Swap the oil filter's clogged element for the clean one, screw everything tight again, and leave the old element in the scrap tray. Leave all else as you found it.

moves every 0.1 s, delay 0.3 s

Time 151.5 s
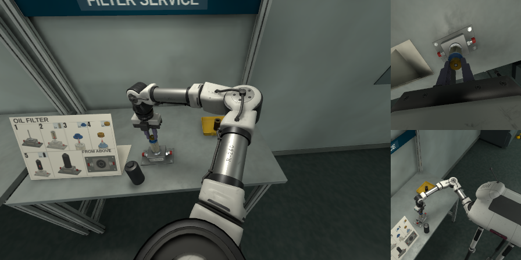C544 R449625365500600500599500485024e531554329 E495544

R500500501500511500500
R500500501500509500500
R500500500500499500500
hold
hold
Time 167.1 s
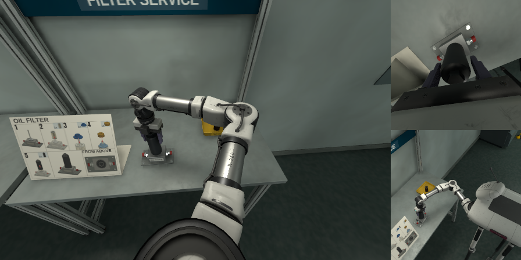C544 R449630365500600500600500503067e533569331 E495544

R500500500499441500500
R500500500499440501500
R500500500499440501500
R500500501500441500500
R500500500500441500500e501506500
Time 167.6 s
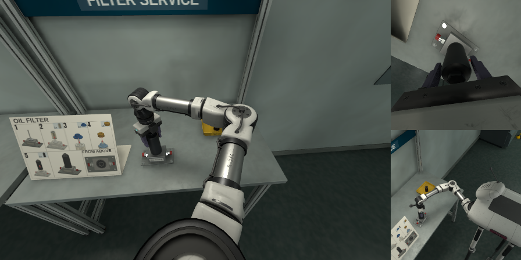C544 R449630365500600500531500595067e533571331 E495544

R500500500499440500500
R500500500499440500500
R500500500499441500500
R500500500499441500500
R500500500499440501500
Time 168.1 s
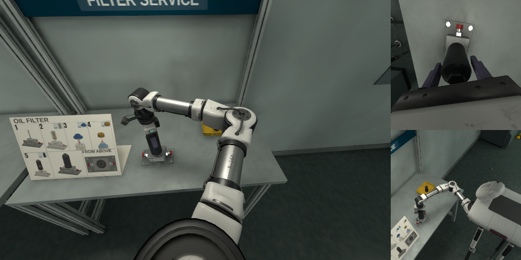C544 R449630365500600500436500577067e533573331 E495544

R499499500499440501500
R500499500500441500500
R500500500500441500500e500504500
R500500500499447500500
R500500500499456500460
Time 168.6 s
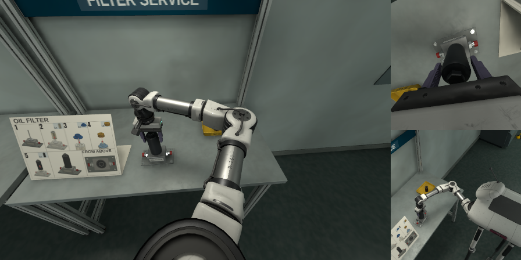C544 R449630365500600500403500477067e533573331 E495544

R500500500500473500460
R500501500500489500460
R500500500500498500460
R499500500500501500490
R499500500500514500490
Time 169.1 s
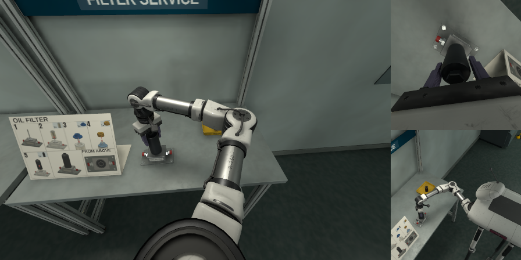C544 R449629365500600500437500422058e533574331 E495544

R499500500500530500490
R500500500500545500500
R500500500501554500500
R500500500501559499500e498501501
R500500500501560499500
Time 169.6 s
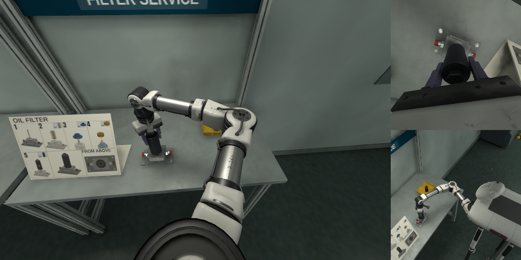C544 R449629365500600500412500453058e533573331 E495544

R500500500501559499500
R500500500501559499500
R500500500501560498500
R500500500501560498500
R500500500500559498500
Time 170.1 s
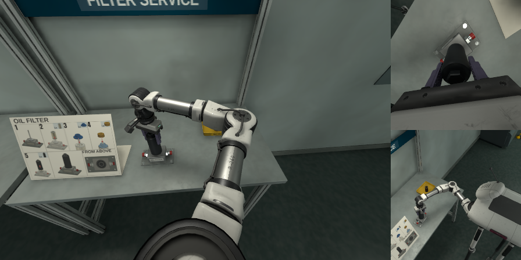C544 R449630365499600500418499558058e533574331 E495544

R500500500500559498500
R501500500500560499500
R500500500500560499500e500500500
R500500500500560499500
R500500500500560499500
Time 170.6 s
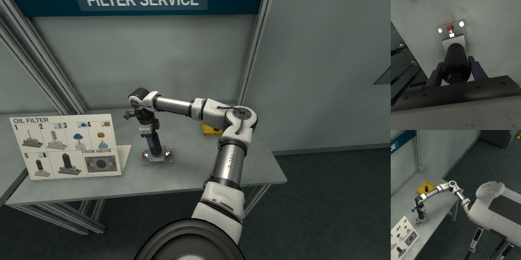C544 R449630365499600500516500599058e533571331 E495544

R500500499500559499500
R500500499500559499500
R500500499500560499500
R500500499500560498500
R500500499500559498500
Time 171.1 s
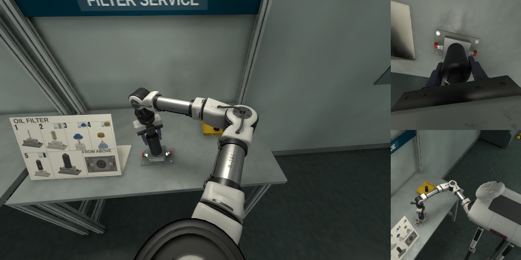C544 R449630365499600500598501518058e533570331 E495544

R500500499500559498500
R500500499500560498500e496495501
R500500500500559498500
R500500500500553498500
R500500500500544498500
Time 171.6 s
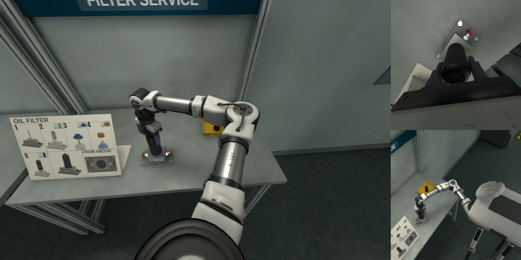C544 R449630366499600500568501427058e533567331 E495544

R500500500500528499500
hold
hold
R500500500499500499500
hold
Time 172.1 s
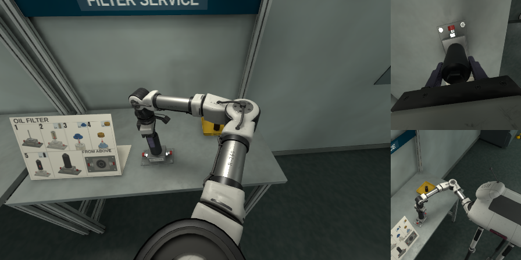C544 R449630366499600501510501400058e533565330 E495544

R500500500499500499510
hold
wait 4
R500500500500499500500
R500500500500487500500
R500500500500470500500
